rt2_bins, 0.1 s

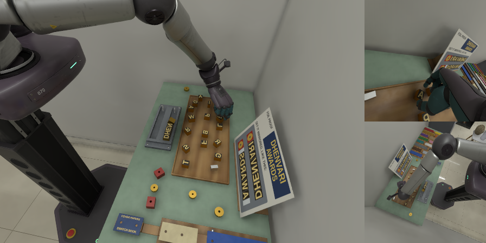R 590 298 45, 0 0 -100, 77 -63 0, 21, tips 15 22 125, 15 72 126, 6 43 74, -10 40 66, -22 39 60. Base. Camera 546 -294 610, -14 67 -73, 98 22 1

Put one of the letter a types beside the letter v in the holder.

0 128 128 125 128 128 128 214 128 134 128 128 122 128 128 128 128 128 128 128 128 128 128 128 128 128
